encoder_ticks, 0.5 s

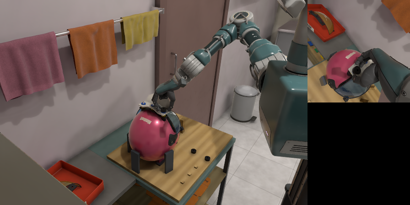R joints -31 107 16 136 49 -55 79, 433 -267 1087, 0 0 -100, 99 -12 0, 31, tips 15 24 124, 24 70 125, 6 70 125, -10 41 60, -22 40 55. Torso joints 822. Base. Camera 329 646 1639, 14 -86 -50, -99 -16 0
1694,3260,2229,3591,2605,1424,2945,31,15,24,124,24,70,125,6,70,125,-10,41,60,-22,40,55,822,0,0,2048

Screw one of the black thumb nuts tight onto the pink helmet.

1897,3235,2018,3475,3057,1690,2108,31,15,23,125,24,70,125,7,70,125,-10,39,65,-21,39,59,821,0,0,2048
